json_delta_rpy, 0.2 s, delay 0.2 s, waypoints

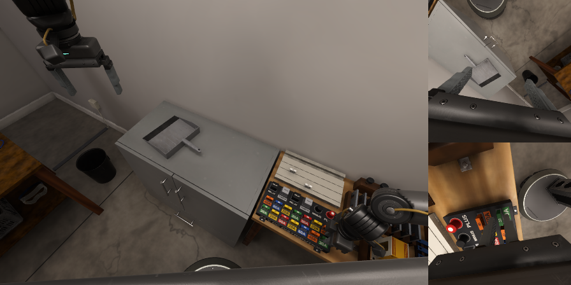R 246 -426 59, 0 0 -100, -83 55 0, 18. L 552 287 507, 0 0 -100, 0 100 0, 110. Base. Camera 126 -5 806, 61 -3 -79, -5 -100 0

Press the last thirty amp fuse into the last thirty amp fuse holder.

{"right": {"position": {"x": -3.6, "y": -4.1, "z": 42.6}, "rotation": {"roll": 0.1, "pitch": 0.0, "yaw": 0.1}}, "left": {"position": {"x": -0.4, "y": 0.6, "z": 0.1}}}
